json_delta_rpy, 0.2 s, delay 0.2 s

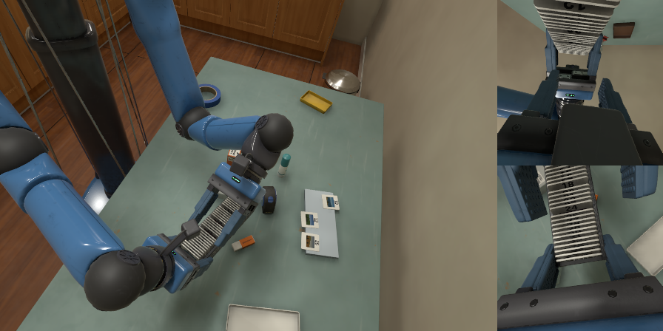R 590 170 169, -30 53 -79, 87 49 0, 62. L 585 205 246, 44 -73 -52, 88 47 7, 58. Base. Camera 822 127 773, -53 31 -79, 38 92 11

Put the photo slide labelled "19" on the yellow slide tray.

{"right": {"grip": 0.55}, "left": {"position": {"x": 15.4, "y": 51.7, "z": -15.4}, "rotation": {"roll": 15.6, "pitch": -7.4, "yaw": -8.8}}}
